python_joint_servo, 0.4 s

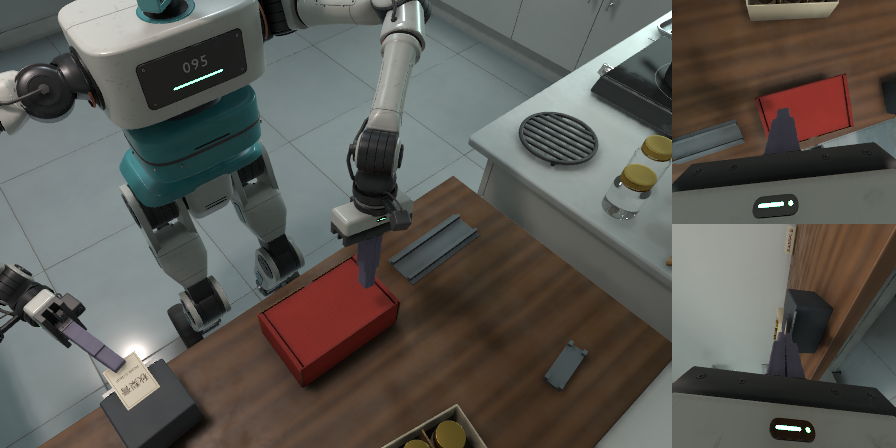R joints 40 95 -100 118 81 47 -103, 424 -360 91, 92 36 -14, -15 -1 -99, 0. L joints 112 17 -120 76 -64 62 44, 574 65 152, 15 -16 -98, -11 -98 14, 0. Torso joints 348. Base. Camera 942 -273 928, -50 37 -78, 60 80 0
right.servo_j([0.704, 1.653, -1.754, 2.054, 1.415, 0.819, -1.798])
right.gripper.move(0.000)
left.servo_j([1.956, 0.301, -2.090, 1.335, -1.124, 1.077, 0.776])
left.gripper.move(0.000)
torso.move(0.348)
base.move(0.000, 0.000, 0.000)

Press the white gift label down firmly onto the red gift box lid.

right.servo_j([0.729, 1.638, -1.709, 2.149, 1.501, 0.779, -1.872])
